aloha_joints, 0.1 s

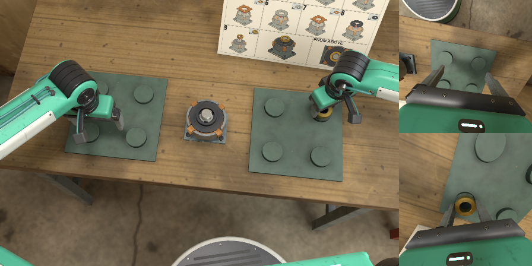R joints 97 57 -111 111 -92 74 -143, 532 -300 32, 0 0 -100, -29 96 0, 50. L joints 107 56 -109 111 97 -82 38, 539 291 122, -1 0 -100, 25 97 0, 102. Torso joints 590. Camera 144 94 1049, 34 -5 -94, -14 -99 0
[1.862, 0.983, -1.910, 1.943, 1.689, -1.425, 0.667, 0.92, 1.692, 0.997, -1.941, 1.943, -1.606, 1.295, -2.501, 0.45, 0.590]

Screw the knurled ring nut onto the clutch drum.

[1.861, 0.984, -1.910, 1.943, 1.688, -1.425, 0.666, 0.92, 1.721, 0.964, -1.913, 1.960, -1.577, 1.333, -2.519, 0.36, 0.590]
